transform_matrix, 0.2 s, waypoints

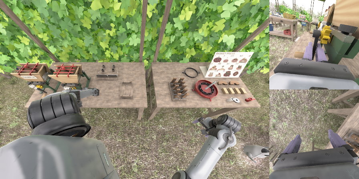R 628 -132 223, 0 0 -100, 0 100 0, 94. L -84 752 80, -84 54 0, 54 84 0, 17. Base. Head 57 60. Camera 196 56 904, 27 42 -87, 84 -54 0
right matrix: -1.000 0.000 0.000 0.628 0.000 1.000 0.000 -0.132 0.000 0.000 -1.000 0.223; gripper: 0.094
left matrix: 0.002 0.539 -0.842 -0.084 0.000 0.842 0.539 0.752 1.000 -0.001 0.002 0.080; gripper: 0.017
base: 0.000 0.000 0.000
head: 0.999 1.051

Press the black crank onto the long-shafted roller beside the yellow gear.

right matrix: -1.000 0.000 0.000 0.627 0.000 1.000 0.000 -0.132 0.000 0.000 -1.000 0.223
left matrix: 0.002 0.539 -0.842 -0.084 -0.001 0.842 0.539 0.752 1.000 0.000 0.002 0.080; gripper: 0.024
head: 0.998 1.051
